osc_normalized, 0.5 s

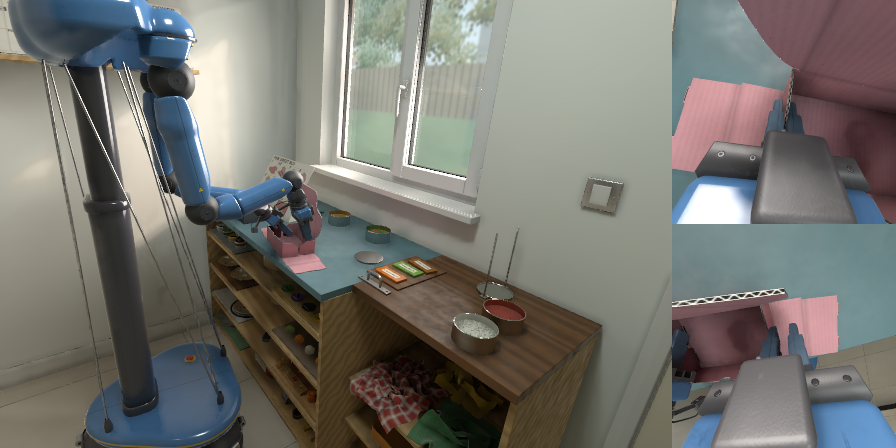R 504 -162 918, 28 2 -96, -4 -100 -3, 16. L 526 78 845, 70 -4 -71, -5 -100 0, 7. Base. Camera -40 -1307 1416, 48 81 -33, 87 -49 5

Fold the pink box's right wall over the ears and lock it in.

[0.071, -0.659, -0.046, 0.141, -0.188, -0.006, 0.83, 0.000, 0.000, 0.000, 0.000, 0.000, 0.000, 0.90, 0.000, 0.000, 0.000]
